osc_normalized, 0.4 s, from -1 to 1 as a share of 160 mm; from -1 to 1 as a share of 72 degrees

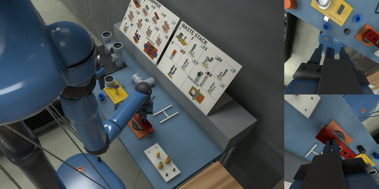R 402 -142 107, -1 0 -100, -68 73 1, 9. L 338 132 201, 0 0 -100, 18 -98 0, 57. Base. Camera -120 -689 1204, 44 47 -77, 72 -69 0

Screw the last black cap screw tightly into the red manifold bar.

[0.004, -0.002, -0.001, -0.004, -0.004, -0.186, 0.49, 0.000, 0.000, 0.000, 0.000, 0.000, 0.000, -0.20, 0.000, 0.000, 0.000]
